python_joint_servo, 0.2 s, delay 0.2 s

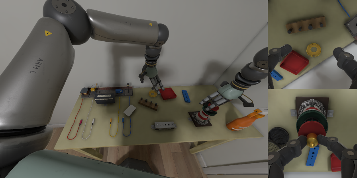R joints -36 135 20 102 -58 30 24, 514 -416 199, -1 0 -100, -32 95 0, 13, tips 0 -17 144, 23 81 144, 0 14 146, -23 80 144. L joints 120 3 -117 79 -71 34 41, 571 -1 239, 1 0 -100, 55 83 1, 70, tips 0 45 145, 23 -101 131, 0 -43 147, -23 -101 130. Torso joints 803. Base. Head 10 46. Camera 134 11 641, 68 12 -72, 17 -98 0
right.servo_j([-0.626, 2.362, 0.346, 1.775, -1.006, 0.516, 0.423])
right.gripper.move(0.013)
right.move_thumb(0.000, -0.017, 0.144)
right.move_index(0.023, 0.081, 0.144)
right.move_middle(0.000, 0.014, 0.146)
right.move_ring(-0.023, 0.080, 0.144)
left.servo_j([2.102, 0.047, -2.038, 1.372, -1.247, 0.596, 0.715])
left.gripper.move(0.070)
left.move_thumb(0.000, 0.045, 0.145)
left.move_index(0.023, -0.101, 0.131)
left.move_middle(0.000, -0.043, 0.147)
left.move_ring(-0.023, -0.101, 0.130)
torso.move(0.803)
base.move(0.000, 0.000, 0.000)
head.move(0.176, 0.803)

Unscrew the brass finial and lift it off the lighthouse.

right.servo_j([-0.629, 2.368, 0.346, 1.775, -1.001, 0.510, -0.460])
right.gripper.move(0.000)
right.move_thumb(0.000, 0.000, 0.137)
right.move_index(0.023, 0.080, 0.144)
right.move_middle(0.000, -0.011, 0.134)
right.move_ring(-0.023, 0.080, 0.145)
left.servo_j([2.101, 0.049, -2.038, 1.373, -1.246, 0.595, 0.714])
left.move_index(0.023, -0.103, 0.129)
left.move_ring(-0.023, -0.103, 0.129)
head.move(0.174, 0.802)
